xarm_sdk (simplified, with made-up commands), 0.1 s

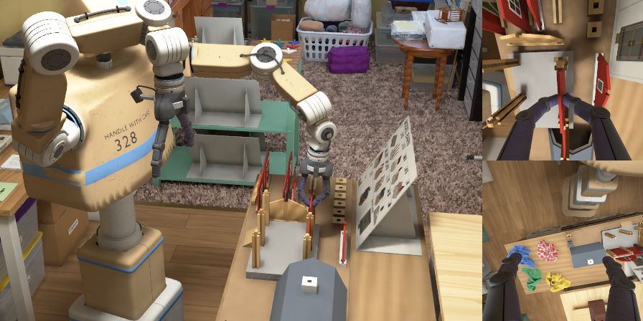R 336 -234 535, 0 0 -100, 0 100 0, 126, tips 0 -74 146, 0 74 147. L 475 296 158, -7 -2 -100, 96 26 -7, 0, tips 0 6 145, 0 -9 146. Base. Camera 983 -1337 1181, -36 81 -46, 92 40 -1
right.set_servo_cartesian([335.7, -233.9, 535.4, 180.0, 0.0, 180.0])
right.set_gripper_position(850)
right.move_thumb(0.0, -74.4, 146.1)
right.move_index(0.0, 73.6, 146.7)
left.set_servo_cartesian([474.7, 295.6, 157.7, -175.9, 0.4, 104.9])
left.set_gripper_position(0)
left.move_thumb(0.0, 5.8, 145.2)
left.move_index(0.0, -9.1, 146.0)
base.move(0.0, 0.0, 0.0)

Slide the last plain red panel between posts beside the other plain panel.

left.set_servo_cartesian([474.5, 295.4, 139.1, -176.2, 0.4, 104.9])
left.move_thumb(0.0, -15.4, 132.5)
left.move_index(0.0, 23.8, 125.0)
